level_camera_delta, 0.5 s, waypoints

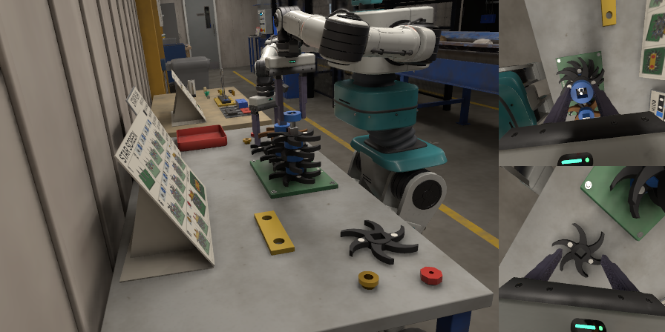R 38 423 1424, -1 100 0, -75 -1 -66, 97. L 101 263 1103, 0 100 0, -98 0 -19, 53. Base. Camera 1272, -3 35 94, 100 8 0

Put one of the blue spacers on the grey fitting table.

R500491500500500500500 L501469501500500500490 B500500500
